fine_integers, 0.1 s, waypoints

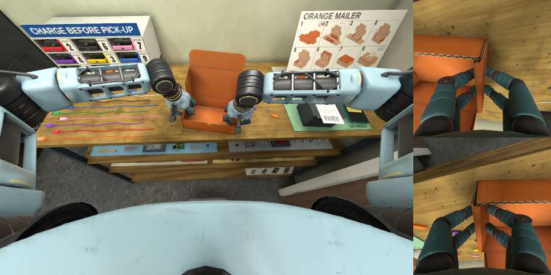R 453 -126 891, 28 -5 -96, 19 98 0, 15, tips 18 -16 129, 19 15 129, -19 12 128, -19 -16 129. L 499 75 891, 25 -18 -95, 19 97 -13, 3, tips 19 10 130, 19 -9 130, -19 -11 130, -19 9 130. Base. Camera 117 -1 1351, 48 -1 -88, -2 -100 0
45261,-12649,89094,2783,28402,-352,1452,1826,-1578,12889,1857,1494,12890,-1857,1218,12801,-1857,-1553,12876,49880,7528,89077,2421,28504,-2277,319,1906,999,12998,1857,-940,12961,-1857,-1064,12994,-1857,867,13019,0,0,0

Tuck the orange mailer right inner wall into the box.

45064,-13015,88691,2762,28478,-345,0,1826,-925,12737,1857,161,12399,-1857,33,12326,-1857,-258,12441,49906,7504,88686,2377,28545,-2304,0,1885,-898,12060,1757,1581,11430,-1957,2033,10993,-1957,-2034,11123,1,-12,-8
